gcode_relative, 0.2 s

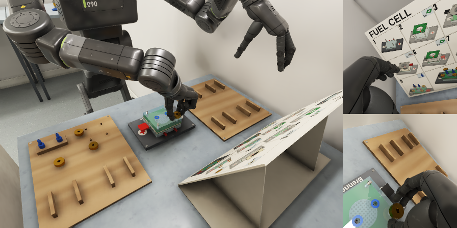R 518 35 61, 0 0 -100, -31 95 0, 28, tips 15 25 124, 23 68 125, 7 69 125, -10 41 65, -21 39 59. L 619 224 235, 0 0 -100, -94 -33 0, 96, tips 15 12 123, 21 -106 124, 4 -106 125, -13 -107 122, -28 -105 102. Base. Camera 889 -249 446, -63 45 -64, 56 83 3

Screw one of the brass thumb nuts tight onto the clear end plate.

T1 G91 G1 X-0.4 Y1.0 Z-0.1 A0.0 B0.5 C3.3 S27.9
T2 G91 G1 X0.2 Y1.3 Z-0.3
